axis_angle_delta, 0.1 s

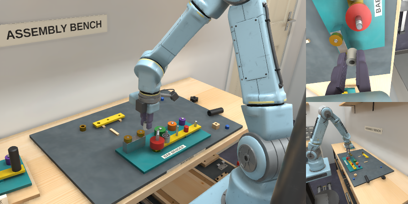R 432 48 134, 0 0 -100, -100 1 0, 16. Base. Camera -161 614 622, 64 -63 -44, -68 -73 5

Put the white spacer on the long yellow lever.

position: -0.8 -5.3 1.3; rotation: -0.77 0.52 -0.38 0.1; gripper: 0.8
base: 0.0 0.0 0.0
